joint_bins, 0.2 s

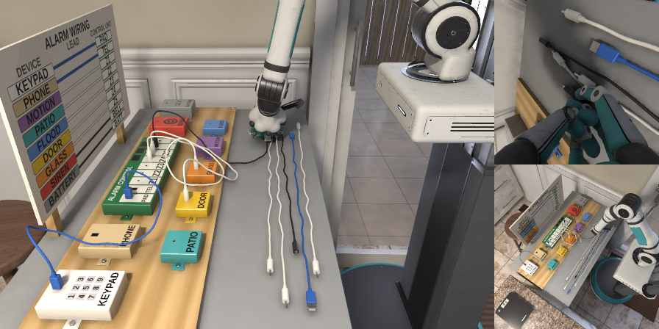R joints 4 41 127 -85 38 17, 458 -182 856, 6 -62 -79, 51 69 -50, 21, tips 0 32 89, 11 -6 146, -4 -9 126, -9 11 146, 17 4 104. Torso joints 734. Base. Camera 459 944 1377, 4 -87 -49, -100 -4 -1

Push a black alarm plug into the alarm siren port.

128 128 128 128 128 128 41 128 128 128 132 130 129 128 128 128 129 129 129 128 128 128 128 128 128 128
